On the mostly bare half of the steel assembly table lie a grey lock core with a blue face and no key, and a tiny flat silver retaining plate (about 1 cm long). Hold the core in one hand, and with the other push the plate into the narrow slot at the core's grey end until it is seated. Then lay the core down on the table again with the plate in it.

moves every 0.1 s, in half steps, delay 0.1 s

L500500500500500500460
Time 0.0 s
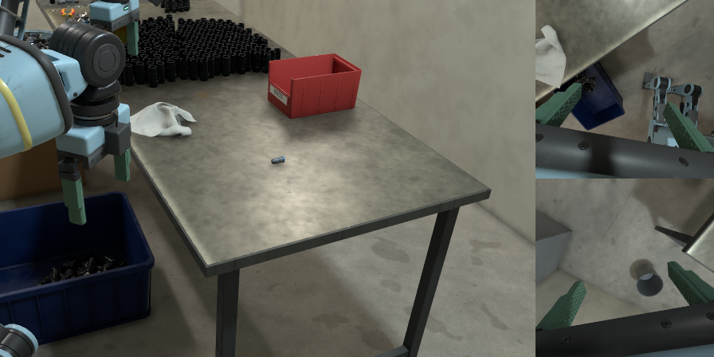C532 R450622427500600500529500596110e401587370 L431615540500600500470500405110e367577581

L511506501500504500460
L527516500500510500460
L553532498501520498460
L575548499499528497460
L591558498499534497460
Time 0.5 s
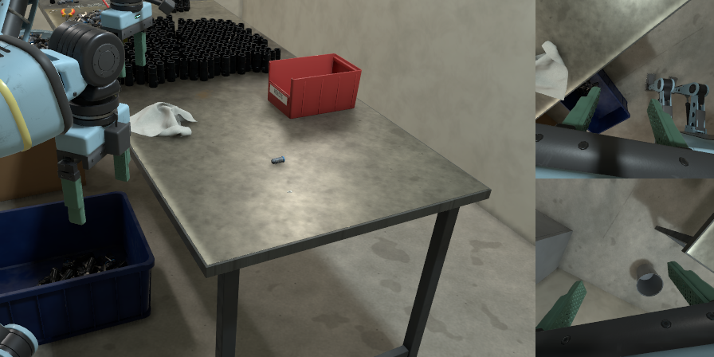C532 R450622427500600500529500596110e401587370 L439619540501600501460501409057e373578582

L598560499500536496460
L596560498502538496465e581512492
L596560498502538496500e577510486
L598560499500536496500e577512482
L598562499500536496500e575514478
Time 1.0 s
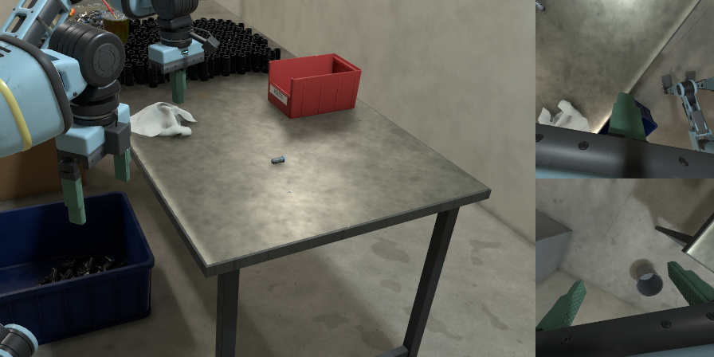C532 R450622427500600500529500596110e401587370 L464635539502600500431502427000e395581580

L598560499501538494500
L597558496503538495500
L597558496503538495500
L598560497503538495500
L598560499501536494500
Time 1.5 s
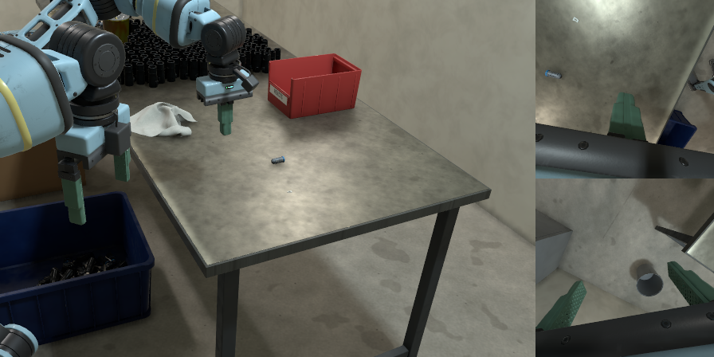C532 R450622427500600500529500596110e401587370 L490651537505600500411505455000e416586572

L596558498503536495500
L597558496503538495500
L598558494503538495500
L595558495503536495500
L592554496503536495500
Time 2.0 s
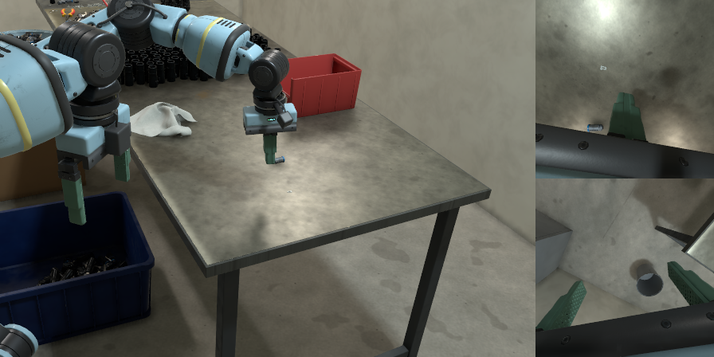C532 R450622427500600500529500596110e401587370 L516668536508600499401508488000e436597557

L579546496502530496500
L558534496502522496500
L536520496502514496500
L515508497
L504500497501502498500
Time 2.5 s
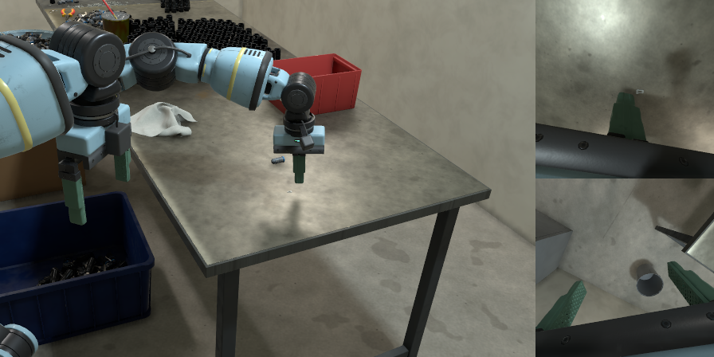C532 R450622427500600500529500596110e401587370 L531677535510600499401510509000e449613541

hold
hold
L501510498
L499518497
L500524496501500503500
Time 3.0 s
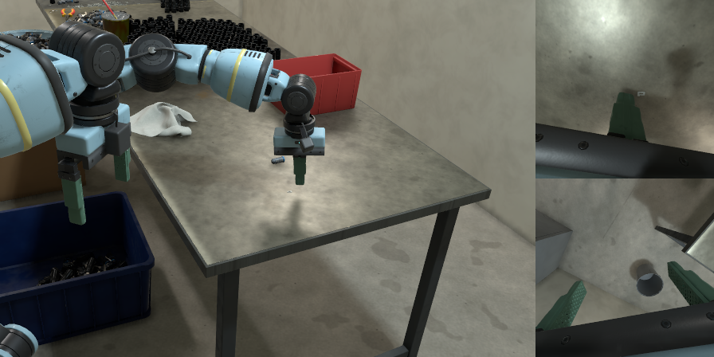C532 R450622427500600500529500596110e401587370 L531679534510599499401510509000e449614541

L499524497
L499520497
L500514500
L501510498
L501508498
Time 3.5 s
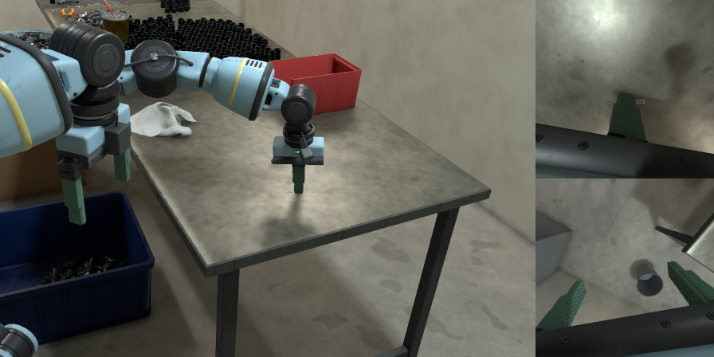C532 R450622427500600500529500596110e401587370 L531684534509600500401509509000e450617540

hold
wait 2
L498504499
L494504499
L485504499
L478504500
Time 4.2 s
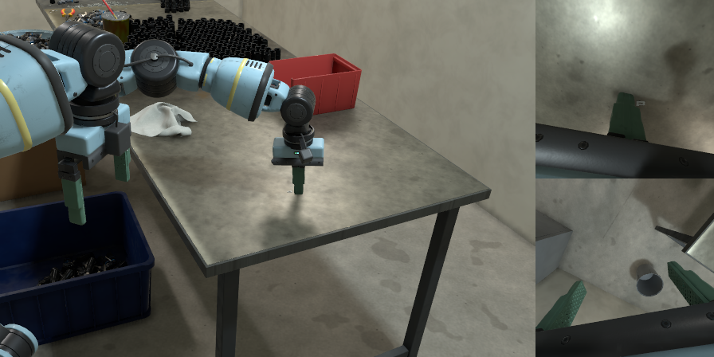C532 R450622427500600500529500596110e401587370 L531684534510600499401510509000e450616541

L470506500499500502500
L468506501
L469506504
L469506504
L469506504
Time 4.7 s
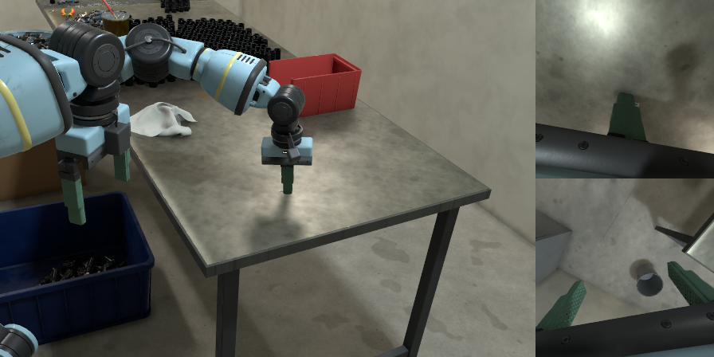C532 R450622427500600500529500596110e401587370 L524684534510600499401510509000e446610549

L471506503
L478506504
L484506501
L490506502
hold
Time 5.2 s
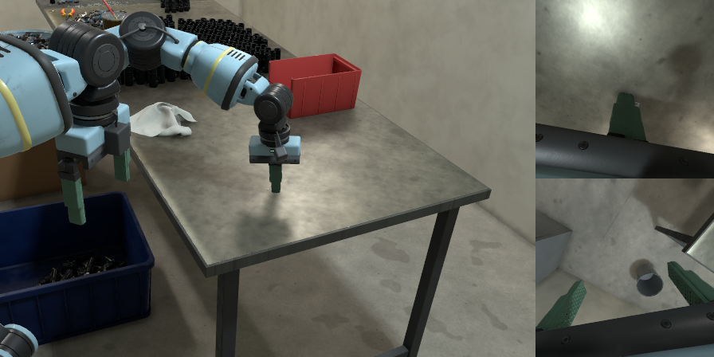C532 R450622427500600500529500596110e401587370 L518684534510600499401510509000e442607555

hold
hold
hold
L502504501
L504500500
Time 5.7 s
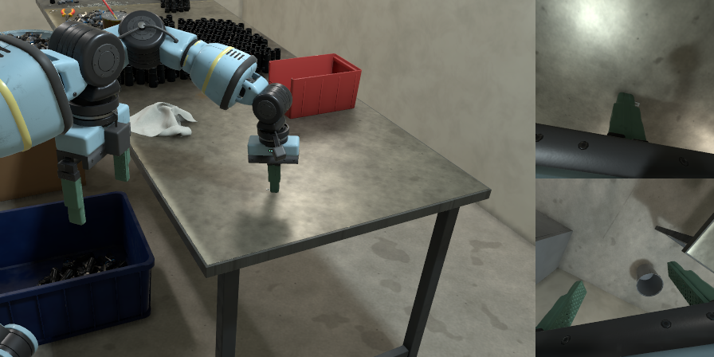C532 R450622427500600500529500596110e401587370 L517684535509600499401509509000e441607555

L507492499500506500500
L507484499500518500500
L503484495502536501500
L499490493501554503500
L496496491499566502500
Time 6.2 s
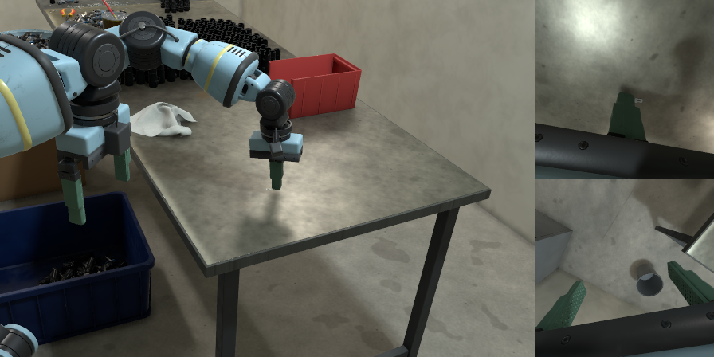C532 R450622427500600500529500596110e401587370 L518681534508600498404508528000e442607555

L496498491500570500500
L495498488500570500500
L494500490500568500500
L497500494500552500500
L497500496498536499500
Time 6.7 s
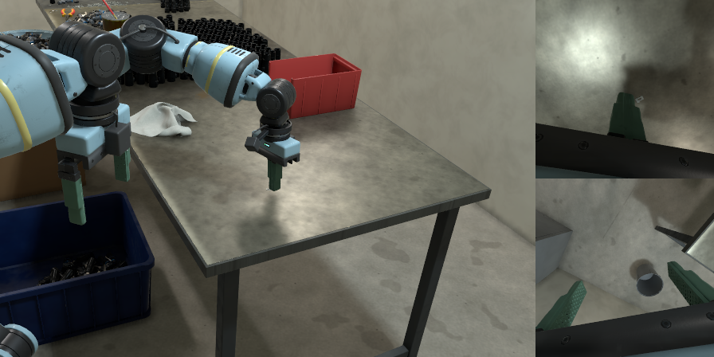C532 R450622427500600500529500596110e401587370 L517681531505600494440508579000e442609556

L498500499500518500500
L498500499
L501500498500500500500
L500500500
R501502503502500501460
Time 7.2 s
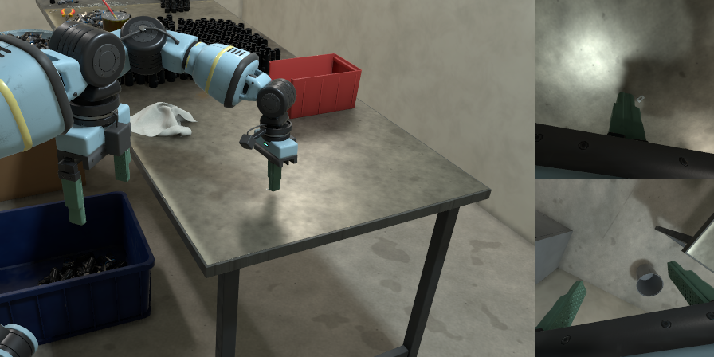C532 R450622427500600500529500596110e401587370 L517681531505600493449509586000e442610557

R502514517506502501460 L500504500
R504530536514506503460 L500510500
R507554560526510507460 L498516499
R509570582535512507460 L498516499
R506576593540516510460 L496512503
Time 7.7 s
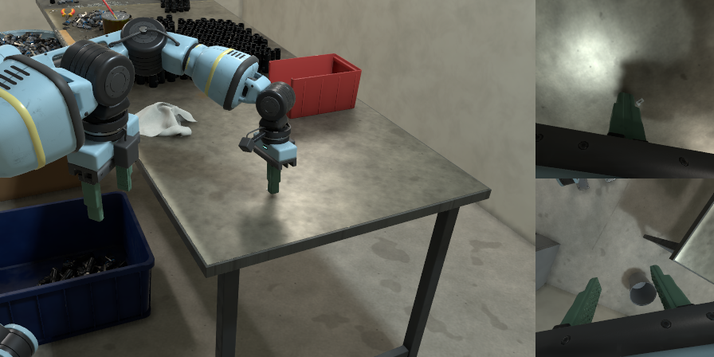C532 R451631436498599514535487593060e404592370 L516683531505600493449509586000e442611557

R503572598543518513460e525566500 L493508510
R496566604545520517500 L486504522
R491560608546524520500 L482506531499498502500
R487552608549528523500 L479506536499496502500
R485546607551528527500 L476506537500490500500
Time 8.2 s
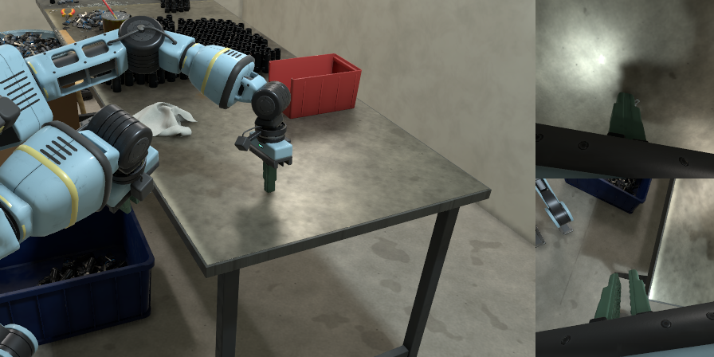C532 R451649464491584553555459573013e411611371 L514684535505600492448509585000e440611560

R482536603551530531500e512586506 L480506535500478500500e476492528
R482526599551532536500e507584508 L482506531499466502500
R483516588549532539500 L481506533501458503500
R484510579549532541500 L477506531502454501500
R485504571546532542500 L477506526500452500500
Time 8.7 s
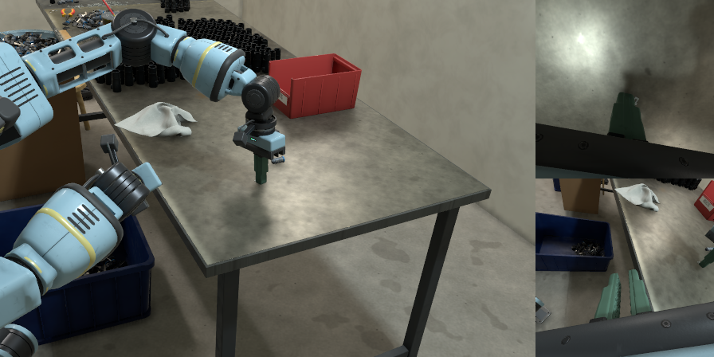C532 R447656490491547588584456532013e414634374 L509684544507600494427509568000e434610567

R491500561545532544500 L476506524499452502500
R496496552542530545500 L476506521499452502500
R498496544541530546500 L473506517500452500500
R500496534540530548500 L471506517500452500500
R505498525539530550500 L471506512499452502500
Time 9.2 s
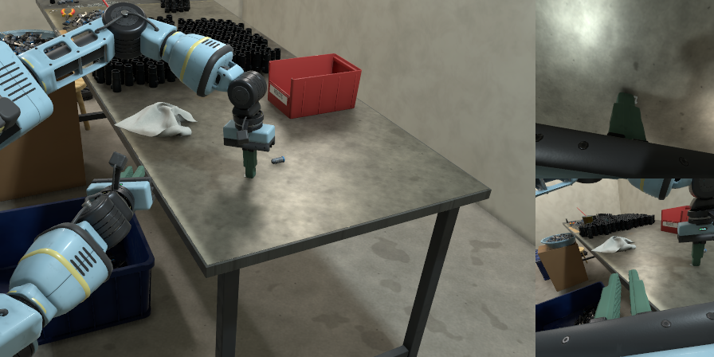C532 R445656504508508599599490493013e412654378 L502684549509600497405510530000e428608574

R507498517539530550500 L470506509499452502500
R510500512538528549500 L471506508500454500500
R512506504538528549500 L477506506500464500500
R513512498537528551500 L483506502501476503500
R514516491536528552500e451578529 L492506503
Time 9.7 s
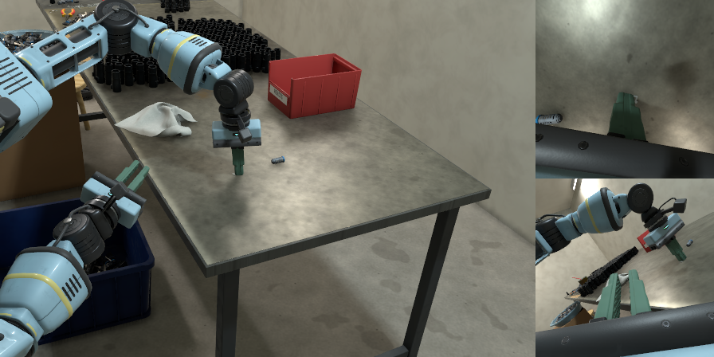C532 R448656507537482591587542473013e405671383 L496684552510600500401510492000e422608579

R513520489537530551500e442578533
R508528484535530550500e436576537 L499506502
R507534479534530552500
R505540473534530552500
R501544471534530552500
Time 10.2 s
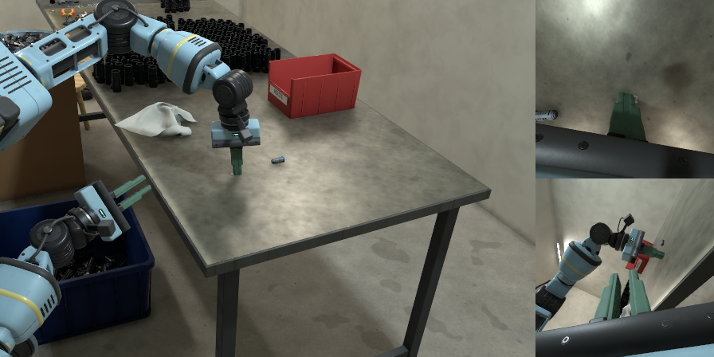C532 R450663503569480569548584477013e390691392 L495684552509600501401509490000e422608579

R496550469534530552500
R493556469531530550500
R498558478526526541500
R507558486518520530500e451520533
R513548498510512516500e476508519
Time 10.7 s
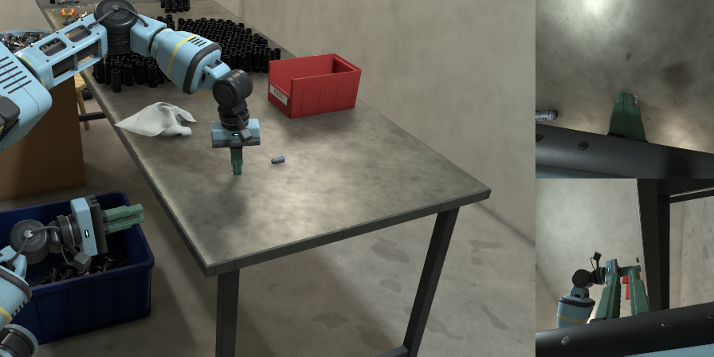C532 R449678495589497545505600497013e369705404 L495684552509600501401509490000e422608579

R514534503
R507518504
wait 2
R502500501
hold
L500506500500498500500
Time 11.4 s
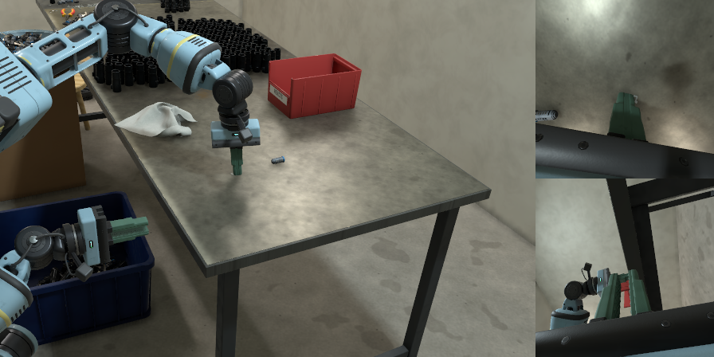C532 R452684495591500542500600500013e366706407 L495684552509600501401509490000e422608579

L499506497
L496506495500490500500
L489504492499478502500
L481504493499466502500
L473504495500456500500
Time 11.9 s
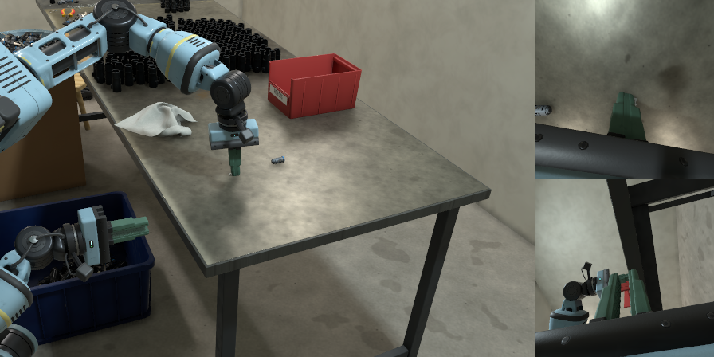C532 R452684495591500542500600500013e366706407 L493684551508600502403509478000e421607579

L468504492500450500500
L469504491500448500500
L469506486500448500500
L468504483499450502500
L471504483499450502500
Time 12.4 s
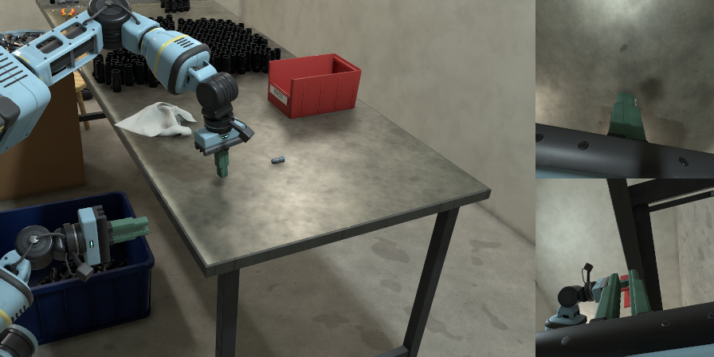C532 R452684495591500542500600500013e366706407 L485684548507600505423509437000e418606582

L474504480499448502500
L474504475499448502500
L477504475500450500500e506482489
L481504472500450500500e506480488
L484504474500452500500e510482485
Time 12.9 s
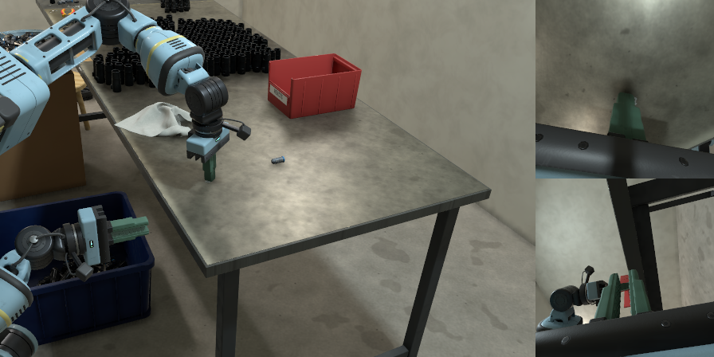C532 R452684495591500542500600500013e366706407 L479684543504600508460509409000e417603581

L489504478499462502500
L492504485499474502500
L497504492500488500500
hold
hold
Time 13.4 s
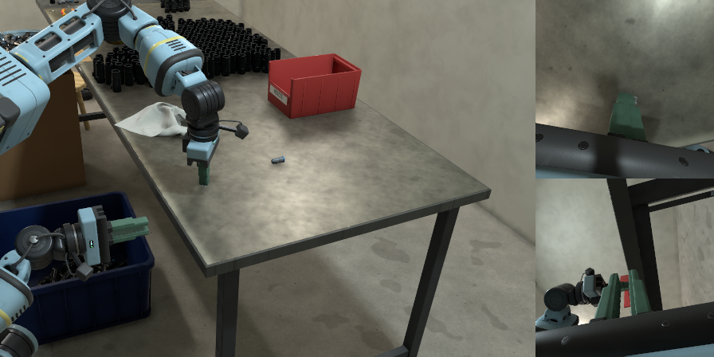C532 R452684495591500542500600500013e366706407 L476684538502600509484509402000e419600578

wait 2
L501504498
L502504496
L503504486
L502504474
L499504463
L495504461
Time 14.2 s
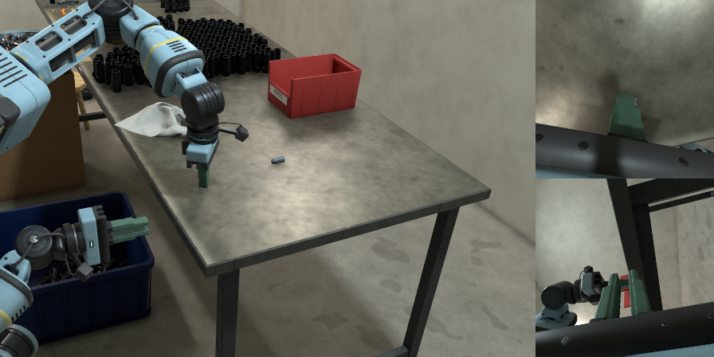C532 R452684495591500542500600500013e366706407 L476684535502600509484509402000e421599576

L496504460
L497504458498500499500
L494504454
L494504456
L497504458500498500500
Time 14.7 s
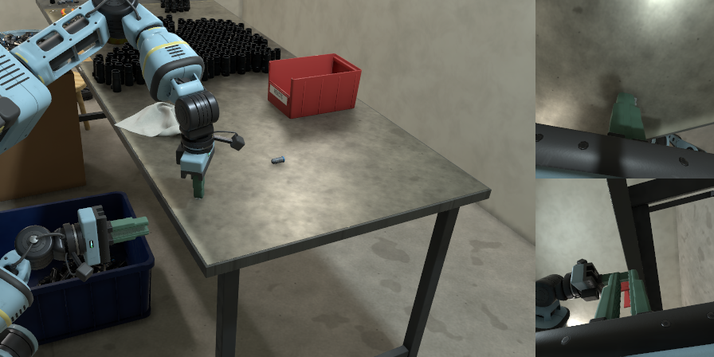C532 R452684495591500542500600500013e366706407 L474684524502600508484508402000e425596570

L496504460500494500500
L494504463500482500500
L493504465499470502500
L495502466499462502500
L500502466500456500500
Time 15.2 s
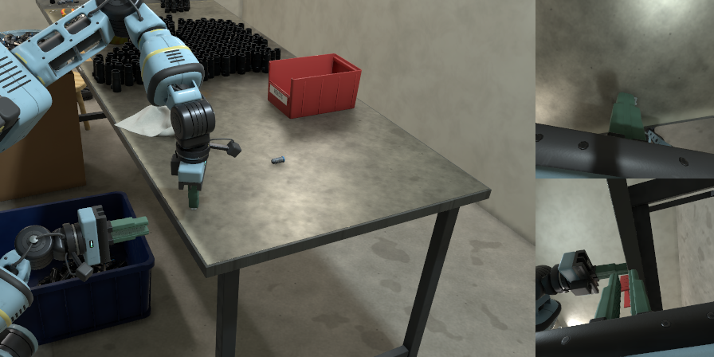C532 R452684495591500542500600500013e366706407 L473684514500600508501508400000e430592563

L501502469500454500500
L502502470500458500500e516508486
L503502477498468499500e513512493
L504502484498478499500e508506493
L504502488498488499500
